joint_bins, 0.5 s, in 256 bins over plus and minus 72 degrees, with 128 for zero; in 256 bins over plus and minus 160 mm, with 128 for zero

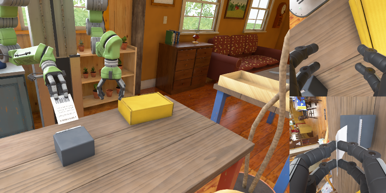R joints -22 -47 33 119 139 58 13, 461 -133 189, 86 0 -50, -50 0 -86, 0, tips 18 -6 146, 18 6 146, -18 6 145, -18 -7 146. L joints -15 -25 74 62 56 -143 -52, 444 100 140, 0 0 -100, 54 84 0, 66, tips 19 41 147, 18 -41 147, -18 -40 146, -18 41 146. Torso joints 752. Base. Camera 1214 -306 538, -71 57 -41, 59 80 7

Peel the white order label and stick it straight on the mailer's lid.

126 128 128 128 126 129 129 1 128 128 128 128 128 128 128 128 128 128 128 128 129 128 128 128 128 128 127 134 128 128 128 128 128 128 128 128 128 128 128 128 128 126 169 126
